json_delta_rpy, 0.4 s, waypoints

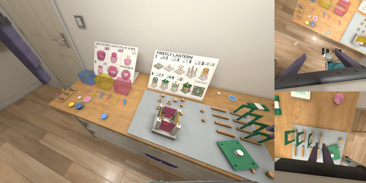R 278 -600 135, 0 0 -100, -93 38 0, 18. L 331 290 403, 0 0 -100, 18 -98 0, 128. Base. Camera 151 -3 543, 70 -3 -72, -4 -100 0

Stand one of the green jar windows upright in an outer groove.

{"right": {"position": {"x": 0.1, "y": -3.2, "z": -21.1}, "rotation": {"roll": -0.1, "pitch": 0.0, "yaw": 0.5}}, "left": {"position": {"x": 0.1, "y": -0.1, "z": 0.0}}}
